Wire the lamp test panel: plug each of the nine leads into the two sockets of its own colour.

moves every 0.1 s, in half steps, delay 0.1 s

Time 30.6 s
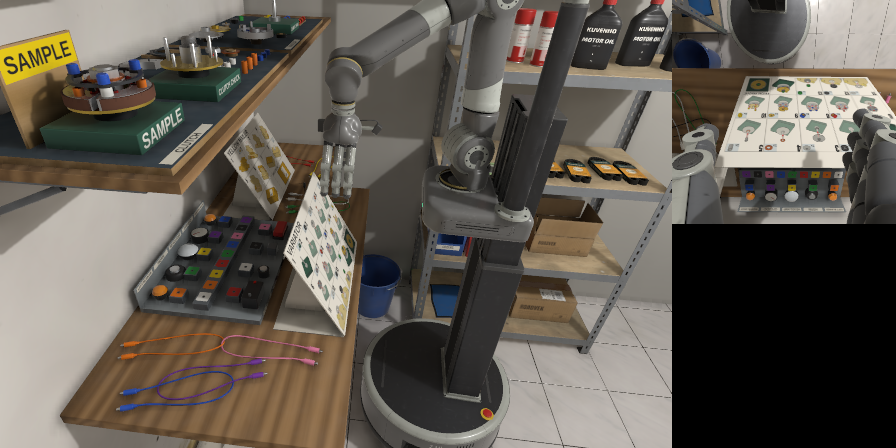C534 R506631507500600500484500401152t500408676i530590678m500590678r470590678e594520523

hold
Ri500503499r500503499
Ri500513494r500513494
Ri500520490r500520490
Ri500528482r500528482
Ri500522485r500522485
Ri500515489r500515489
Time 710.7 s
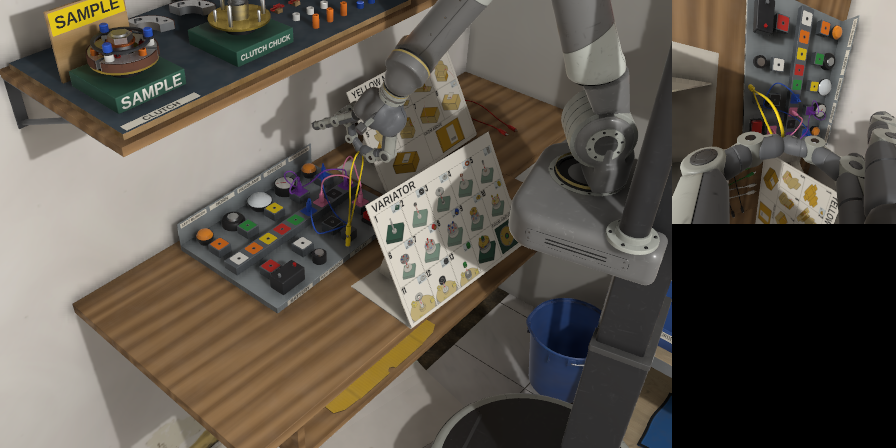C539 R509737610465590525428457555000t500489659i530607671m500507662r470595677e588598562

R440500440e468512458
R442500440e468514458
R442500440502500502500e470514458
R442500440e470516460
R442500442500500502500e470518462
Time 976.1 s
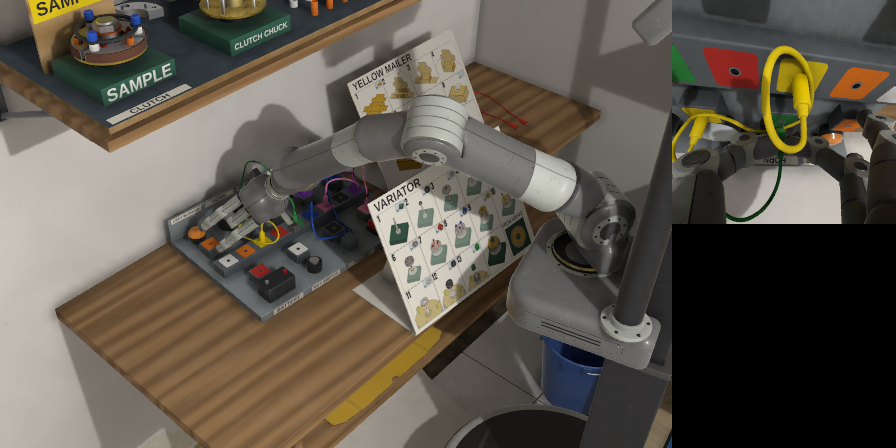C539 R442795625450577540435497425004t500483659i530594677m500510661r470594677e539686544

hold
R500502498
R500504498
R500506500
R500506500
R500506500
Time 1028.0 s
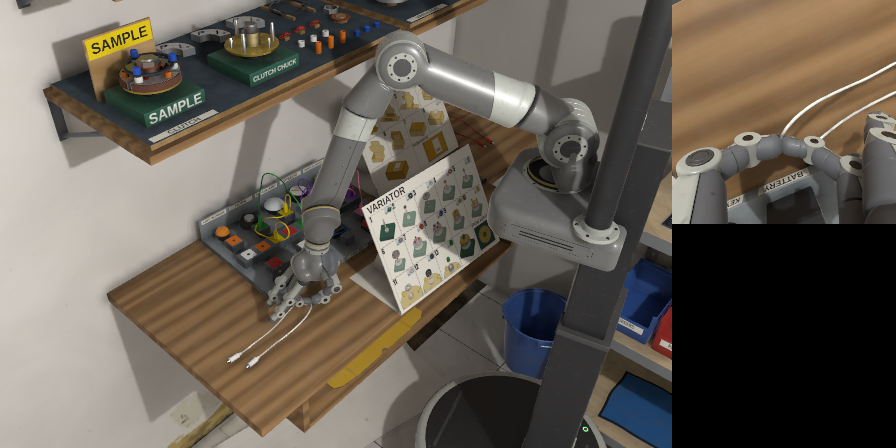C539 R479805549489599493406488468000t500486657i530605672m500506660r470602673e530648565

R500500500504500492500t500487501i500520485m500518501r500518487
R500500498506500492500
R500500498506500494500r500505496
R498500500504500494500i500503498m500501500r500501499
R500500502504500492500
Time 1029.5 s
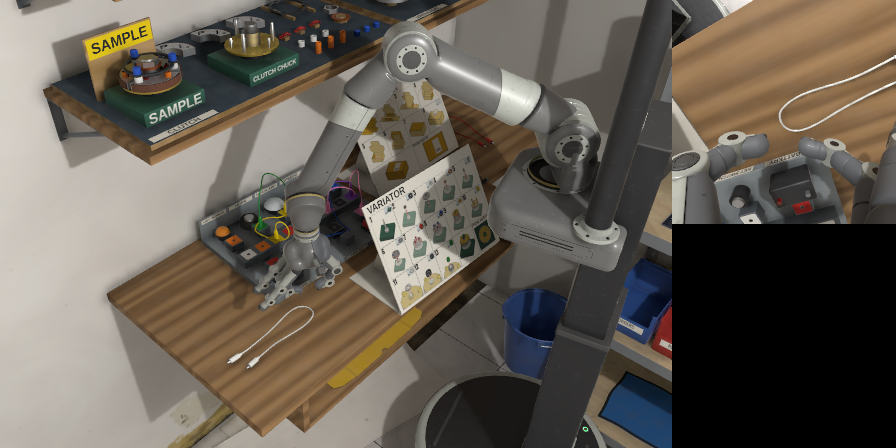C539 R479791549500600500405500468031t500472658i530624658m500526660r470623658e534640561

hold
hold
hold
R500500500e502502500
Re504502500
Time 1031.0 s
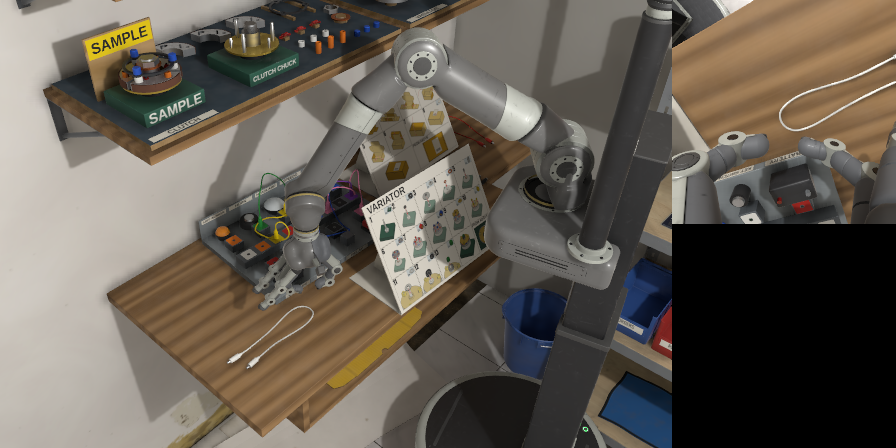C539 R479791549500600500405500468031t500472658i530624658m500526660r470623658e540645561

Re518516502
Re518516502
Re518516502
Re518518502
Re518518500
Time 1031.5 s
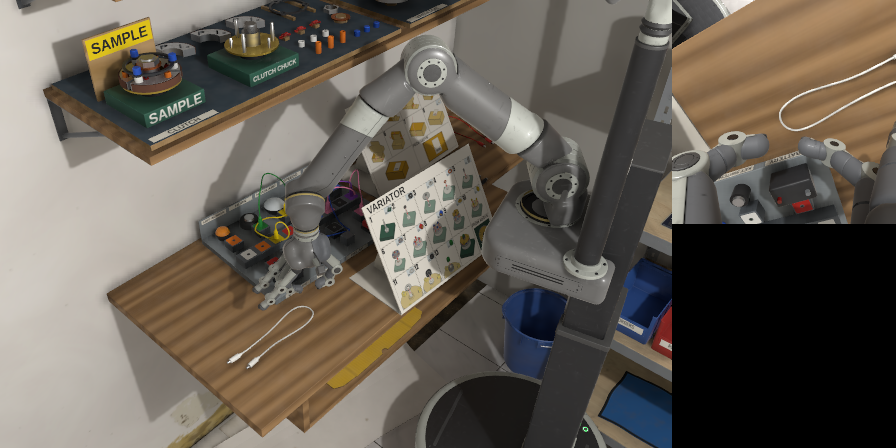C539 R479791549500600500405500468031t500472658i530624658m500526660r470623658e544649562

Re518518500
Re518520500
Re518522500
Re518522500
Re518522500
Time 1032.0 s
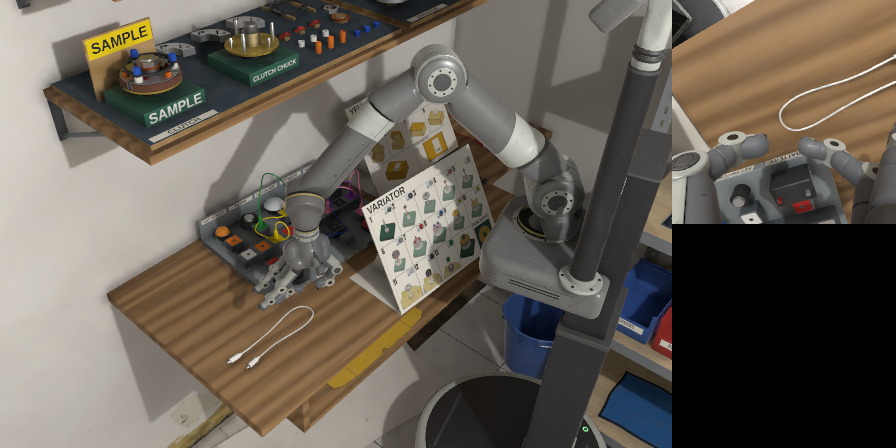C539 R479791549500600500405500468031t500472658i530624658m500526660r470623658e550654562

Re518522500
Re518524500
R500500500e518524500
Re514522500
Re510518500
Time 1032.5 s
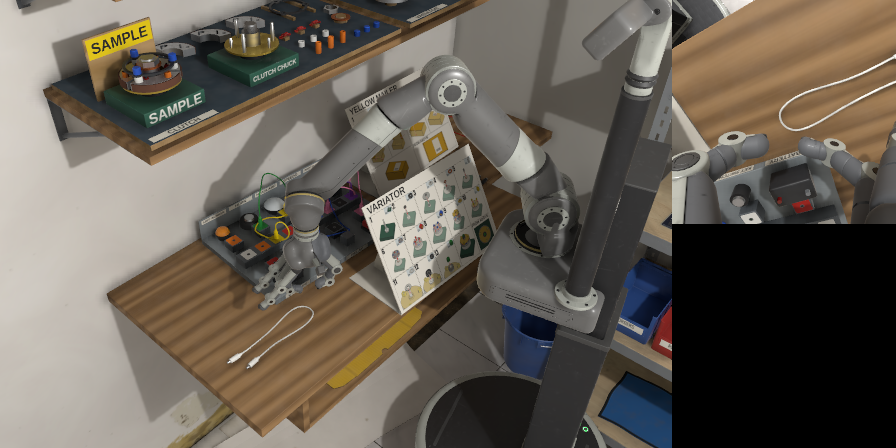C539 R479791549500600500405500468031t500472658i530624658m500526660r470623658e556661562

R500502500e508514500
Re506512498
hold
Re504506500
hold
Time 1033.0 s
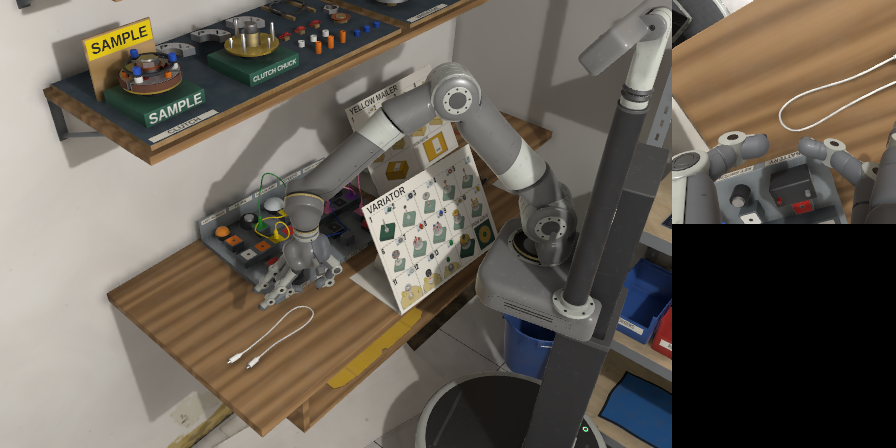C539 R479791549500600500405500468031t500472658i530624658m500526660r470623658e558664562

hold
hold
hold
R498484500498496494500t500501500m500499500
R496468502494492488500t500503499i500500499m500497499r500501499
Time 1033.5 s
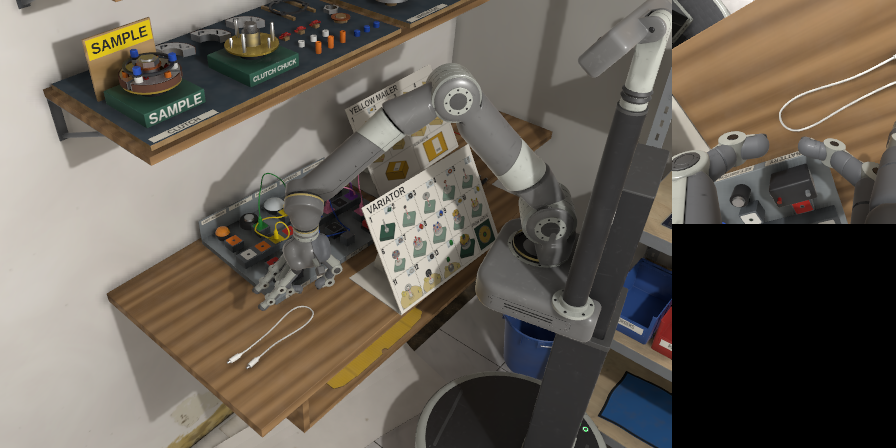C539 R479790549502600499406502467030t500472658i530624658m500526660r470623658e558664562

R496478508488484476500t500504500i500501499m500497500
R498498512484476464500t500502499i500501499m500497499
R498504510482472462500t500504498i500499500m500493497r500498501
R502492502482472466500t500499500i500503497m500499500r500502498
R514460488480468474500t500502499i500501499m500496499r500501499
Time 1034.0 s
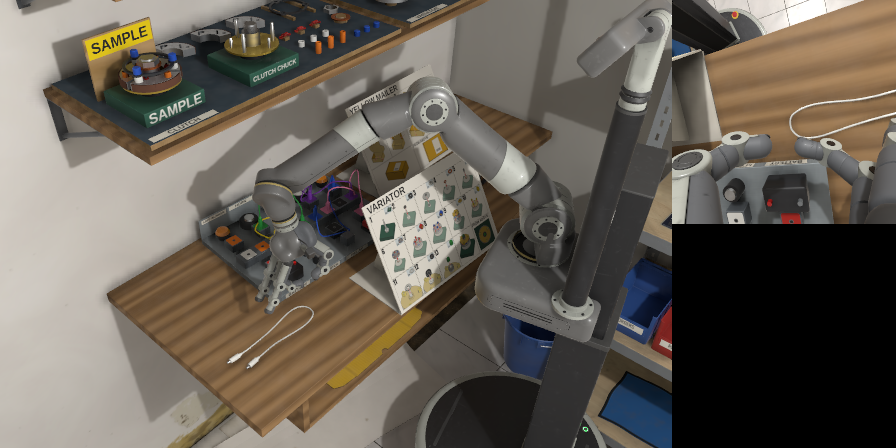C539 R479787551529595490417520448021t500475657i530620661m500520658r470620661e548674567

R518434476476468480500t500501501i500506495m500502502r500506495
R512434470474488480500t500501500i500505496m500498500r500504496
R502448468474508474500t500501501m500502502r500505496
R494466474476520466500i500503497
R492478478476528462500m500502501r500505496
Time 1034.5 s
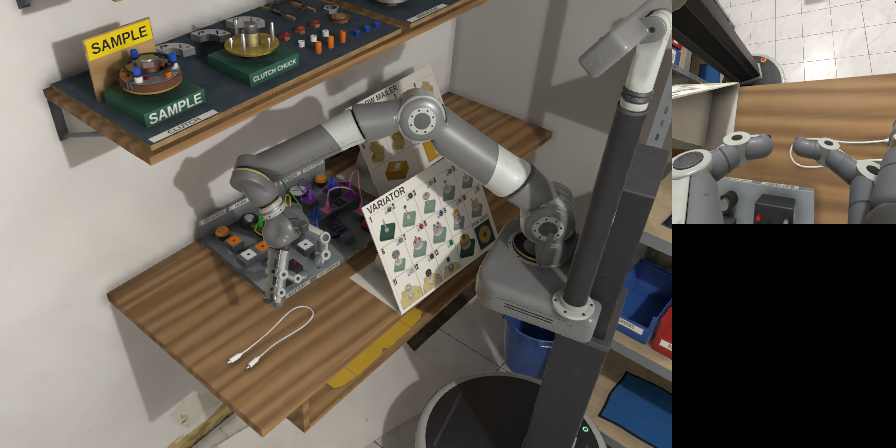C539 R482770543552580470427523435021t500476658i530624658m500521660r470622660e540685571

R492486482476530458500i500501499
R492488484476532456500r500502498
R490492480478534454500
R490494478480536454500
R488496476482538454500
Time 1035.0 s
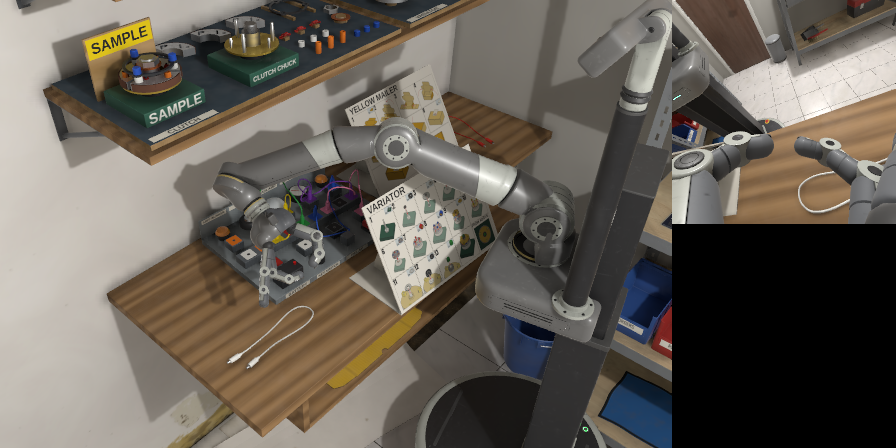C539 R480766537564551442423540450021t500477658i530625657m500522660r470625657e532703576

R486496474484540454500e494544528
R486498474488540460500e506516532
R486500476494540468500e512484522
R486498476500540476500e514456500
R486500474504540482500
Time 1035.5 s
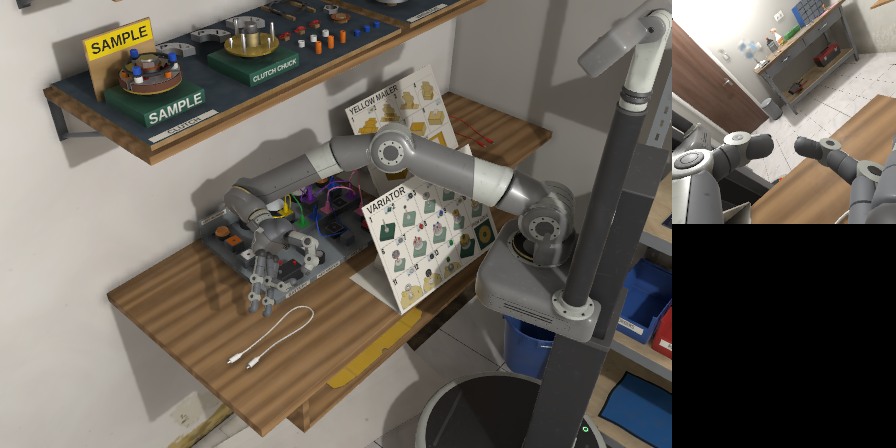C539 R475765530550522416427563473022t500477658i530625657m500522660r470625657e531710583

R484502474510540492500
R484502474514542500500
R484502474520542510500
R484506474524540518500
R484508476526538526500
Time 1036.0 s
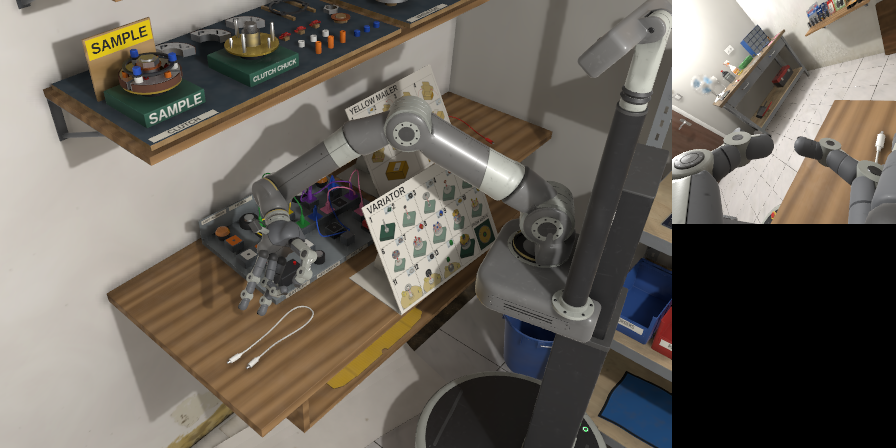C539 R470765522516531406424565509022t500477658i530625657m500522660r470625657e538690575

R484510478528534532500
R484512478528530538500
R484518478530528544500
R482528476532522548500e548450458
R478538478532512550500e526474464
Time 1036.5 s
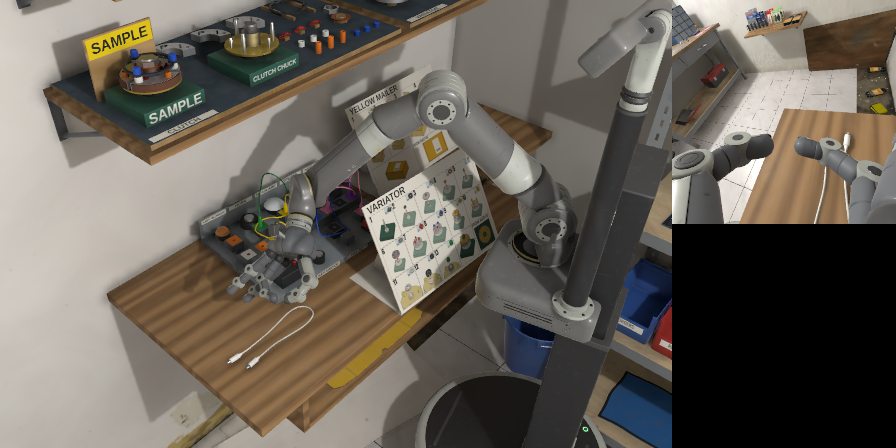C539 R464770515471552420415524546022t500477658i530625657m500522660r470625657e555667561

R466566484532488540500
R458588492532470526500
R464584502520488522500e454546494
R484566510506514524500e480522500
R502548514498530522500e494508504
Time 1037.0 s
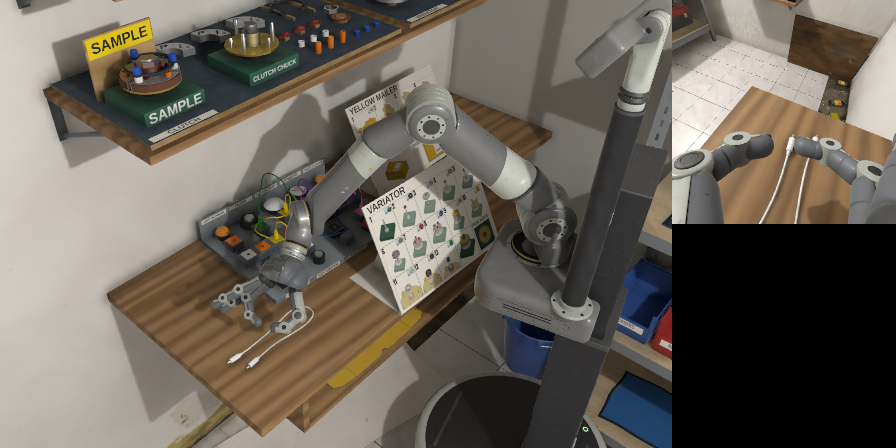C539 R455790513459557428410489542022t500477658i530625657m500522660r470625657e546675558

R504542516496536518500
R502546512496532512500
R502556506498520508500
R502550502500510504500
R500526500
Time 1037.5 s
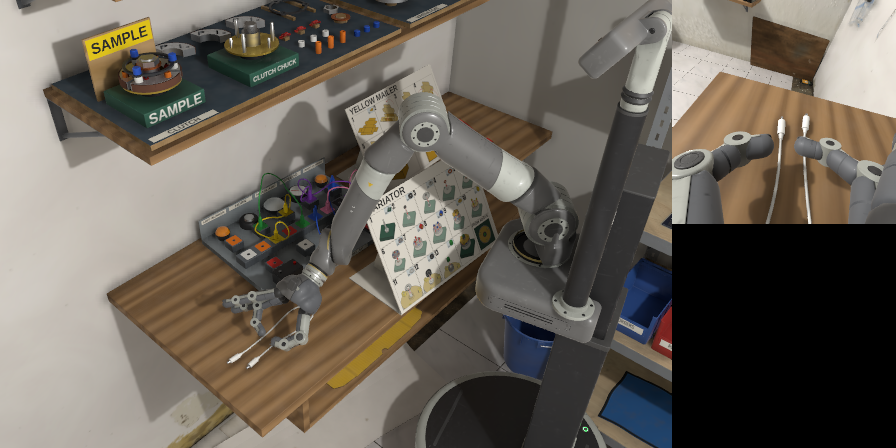C539 R454802516439550438423482561022t500477658i530625657m500522660r470625657e543679558

hold
hold
hold
R490508490
R480514480498498500500
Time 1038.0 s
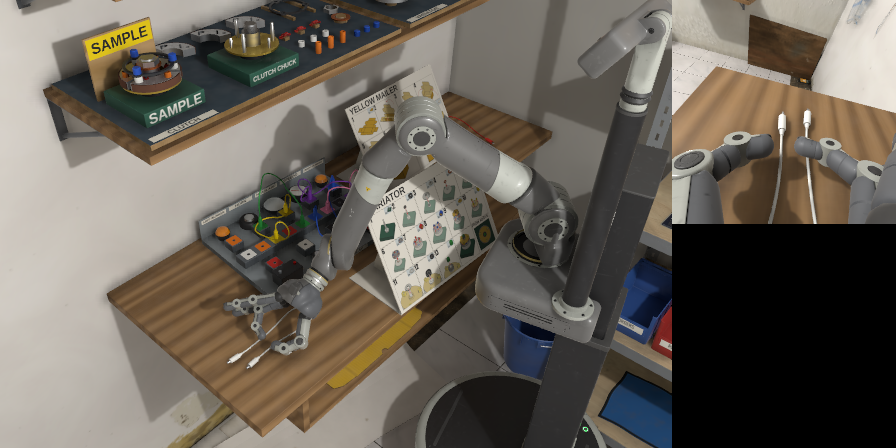C539 R454805516438550439424481562022t500477658i530625657m500522660r470625657e541682557

R476518476
R478518478
R480518480
R478516482500500500500
R482512484
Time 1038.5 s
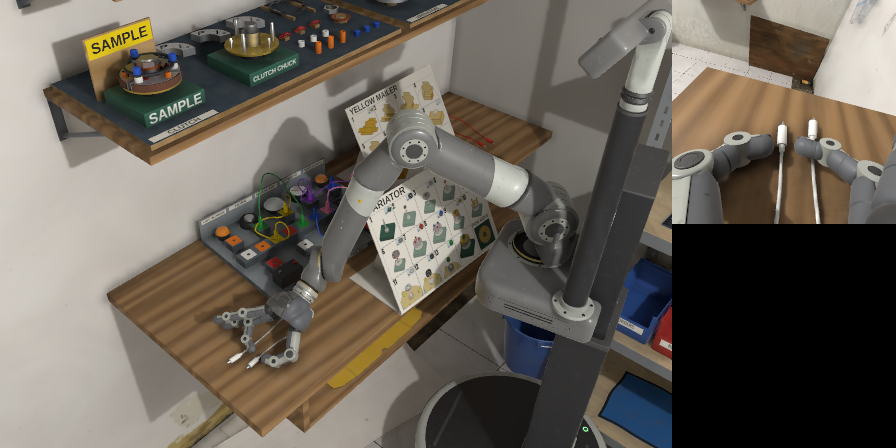C539 R447809509439549437423482561021t500477658i530625657m500522660r470625657e537689555

R490510490
Rt500499500
hold
hold
Rt500504501m500495500
hold
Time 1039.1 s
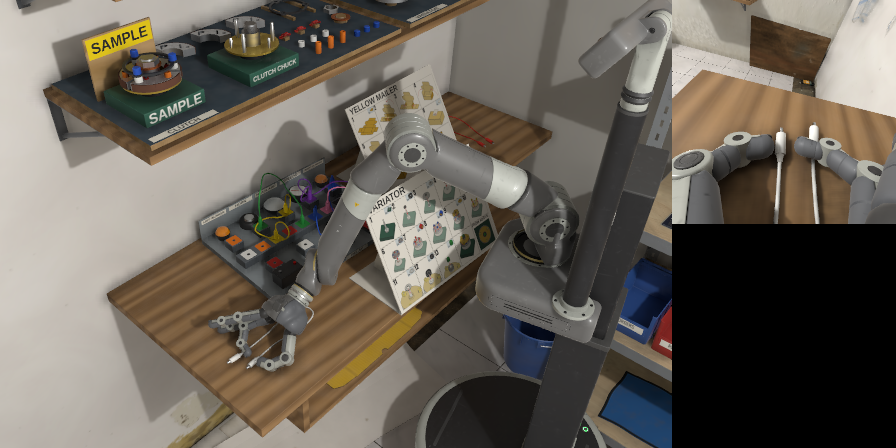C539 R446810508440549437423483561021t500477657i530625657m500522660r470625657e536690555

Rt500504501m500495500
R498508500t500504500m500495500
Rt500504500m500495500
Rm500495500
Rt500504500m500495500
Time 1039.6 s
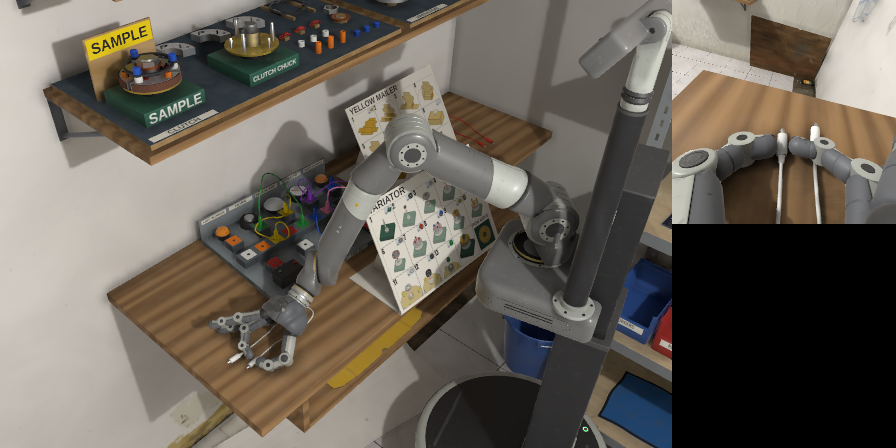C539 R446810507440549437423483561009t500482658i530625657m500514660r470625657e536690554

Rt500504500m500495500
Rt500504500m500495500
Rt500502499m500496498
Rt500507495i500495504m500487491r500495504
Rt500512492i500493506m500480485r500493506
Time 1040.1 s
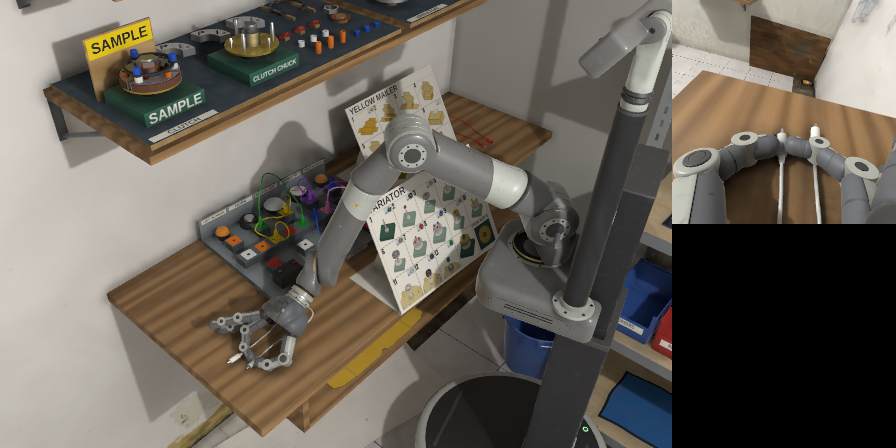C539 R446810507440549437423483561004t500483659i530625657m500511661r470625657e536690554

R500504504t500514490i500493506m500477483r500493506
R500498504t500516491i500492506m500476484r500492506
R500492504i500492506r500492506
R500484502t500514491i500492506m500478485r500492506
R500476500t500511494i500492505m500483489r500492505
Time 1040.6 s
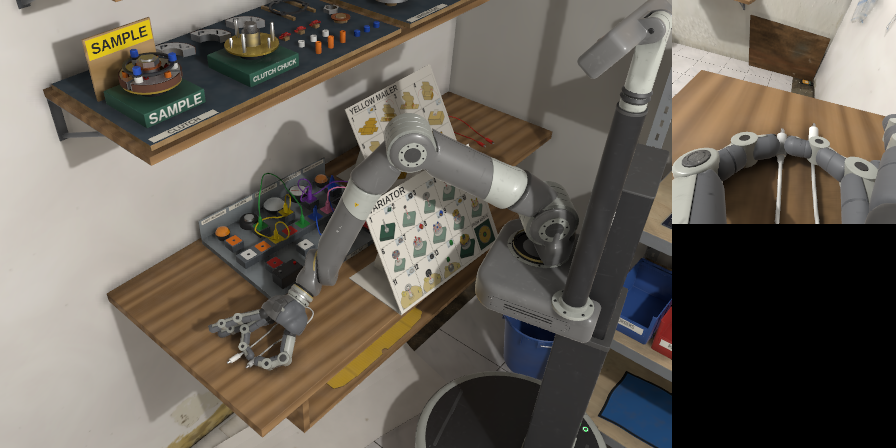C539 R446809508439549438423482561004t500483659i530615665m500511661r470615665e536689554

R500470500t500508495i500492505m500487492r500492505
R500476500i500492505r500492505
R502490500i500492505r500492505
Ri500492504r500492504
Ri500495502r500495502
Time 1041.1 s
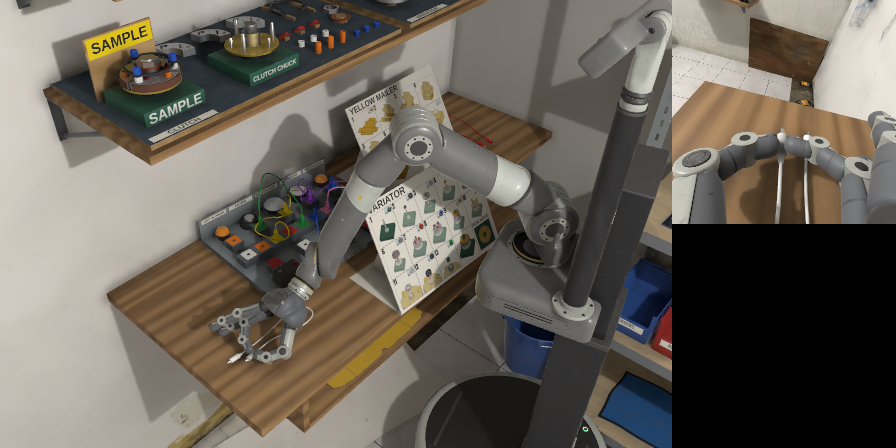C539 R446804508439549438423482561004t500483659i530603673m500511661r470603672e539685554

hold
R498486504502498500500t500509494i500497501m500485490r500496501
R496464510506498502500t500510494i500497501m500484490
R488448534514496502500t500511494m500483489
R474446570524492502500t500510494m500484490
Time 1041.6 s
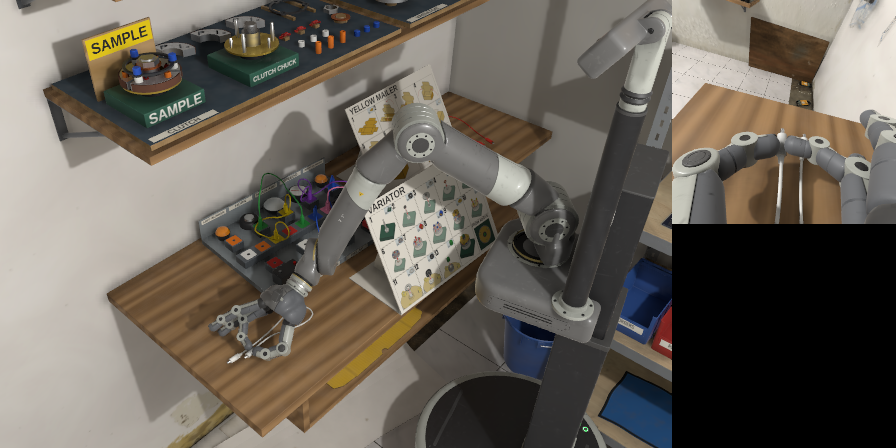C539 R445799509440551439422479559004t500483659i530596676m500511661r470595676e543680555

R464438592534486504500t500512493m500481488
R462426592546482506500t500511493i500498501m500482488r500499501
R462424588554480508500t500512493i500499501m500481488r500500501
R462432592558476510500t500514491m500479485
R464452600564472510500t500515490m500476483
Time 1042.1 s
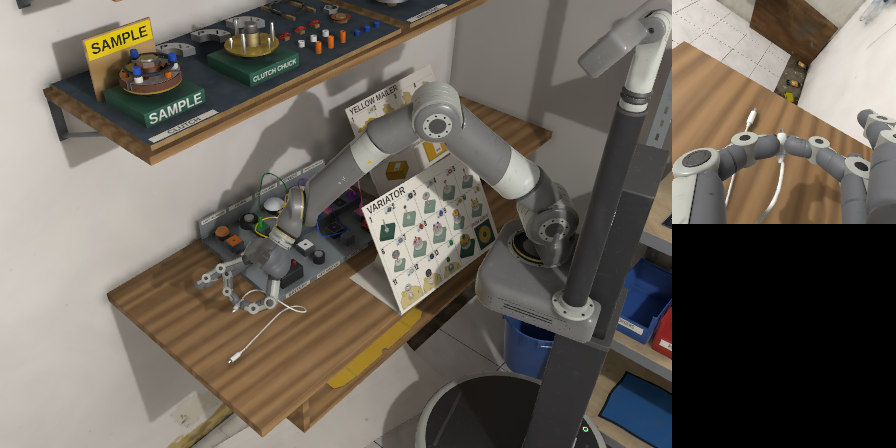C539 R436780534444569454417455533004t500483659i530594677m500510661r470594677e551671555

R468470602570468508500t500517489m500473480e498502464
R478480598572464502500t500519488m500471478e492510456
R490482594572462496500t500520487m500470477
R504480596572462488500
R518482600570462482500t500520486
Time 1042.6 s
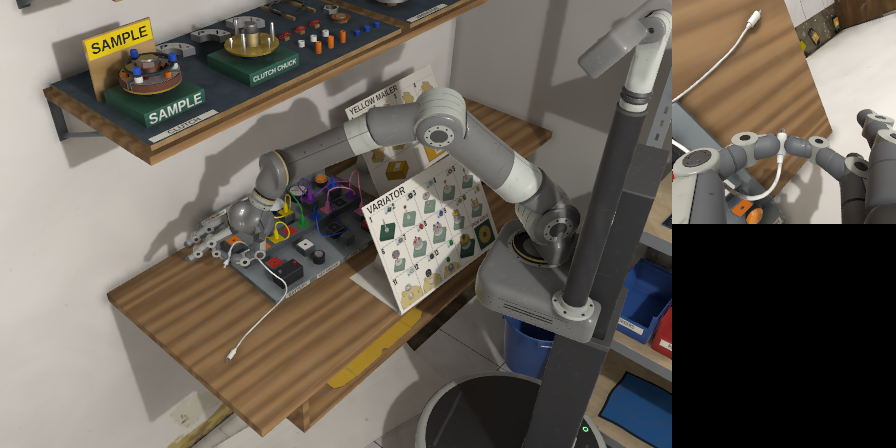C539 R429773563452587489418451471003t500484659i530594677m500510661r470594677e550672546

R526496604568464480500
R529516610564470478500
R526548592554476484500e478534464
R518586558544480492500e474542456
R514600528530486496500e472546460
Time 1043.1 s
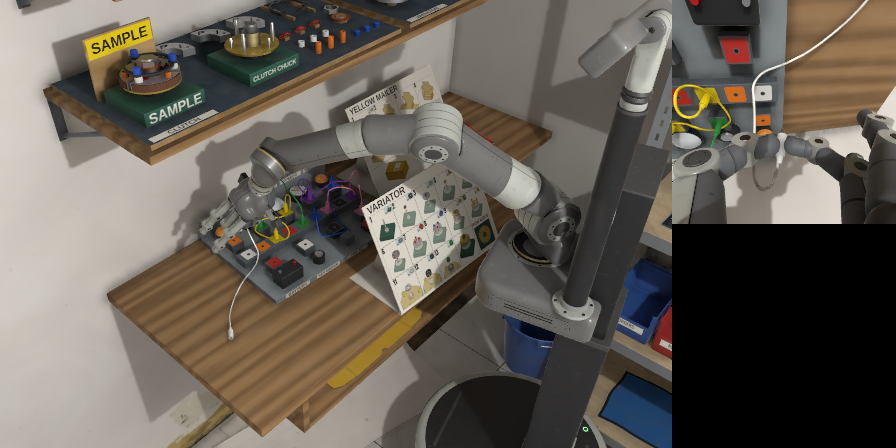C539 R436778591463589528429492430003t500483659i530594677m500510661r470594677e545679538

R508592510514494498500
R504566502
R504530500
Rt500519486m500472479
Rt500516489i500497501m500477484r500498501
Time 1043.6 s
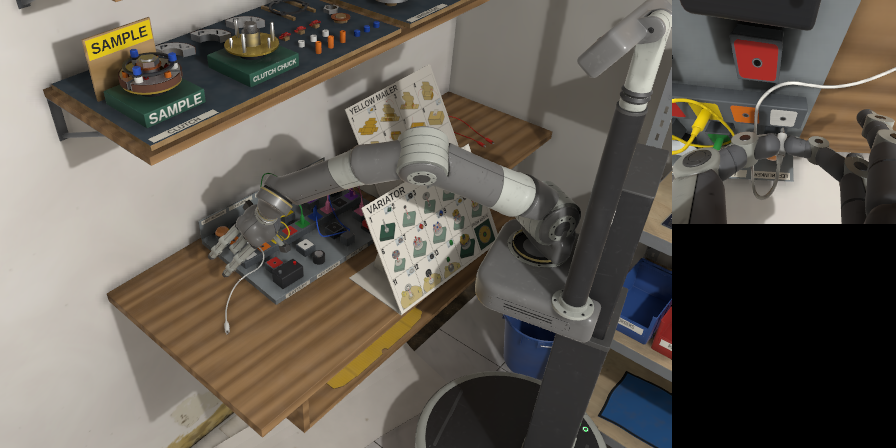C539 R437794594463586535432500427003t500483659i530594677m500510661r470594677e541686535

Rt500512491i500495502m500482488r500496501
Rt500510493i500496501m500485491r500497501
R502502498502500502500i500500499r500499500
R504504498506500504500i500503499r500502499
R504508496506500504500
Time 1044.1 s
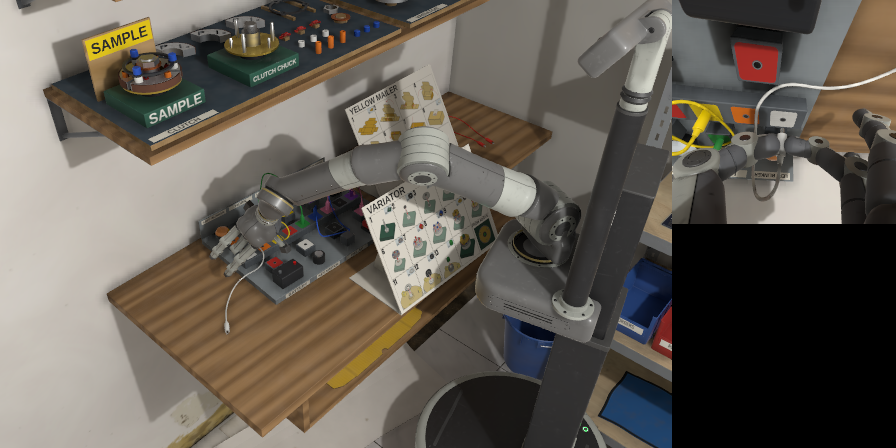C539 R437794594462586535432500427003t500483659i530590678m500510661r470591678e541686534

R502512498
R500512502502500502500
R500508502i500501499r500502499
hold
hold
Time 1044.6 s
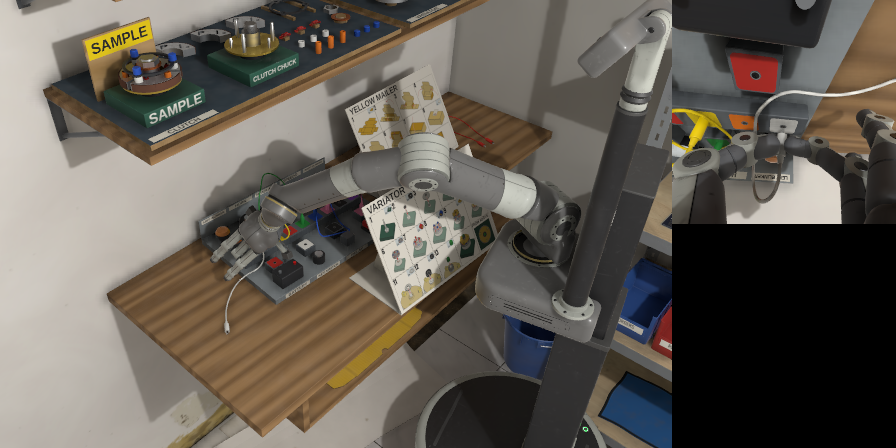C539 R437797593460584538432500427003t500483659i530594677m500510661r470593677e541687532

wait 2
R500500498
R500504498
R500506500
R500504500
hold
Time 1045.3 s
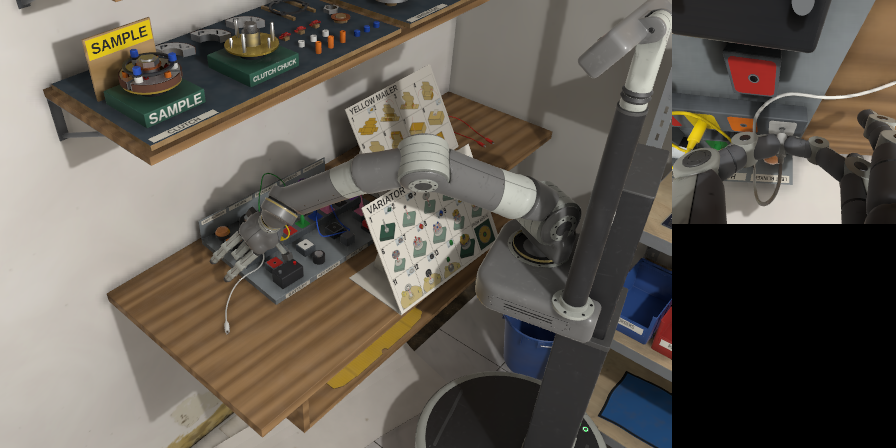C539 R437798593460583538432500427003t500483659i530594676m500510661r470594676e541687531

hold
hold
R500506500t500514491i500501500m500479486r500501500
R500508500t500518488m500474481
R500510500t500520486m500471478
